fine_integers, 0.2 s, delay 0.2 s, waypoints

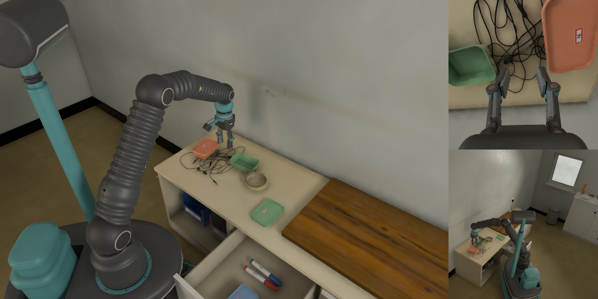R 409 509 467, -2 -2 -100, -67 74 0, 45. Camera 399 -596 1282, 0 79 -61, 100 -4 -4
40910,50876,46655,11157,-29067,199,4497

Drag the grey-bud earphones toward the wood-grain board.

42023,52048,44451,14193,-27960,1,1600
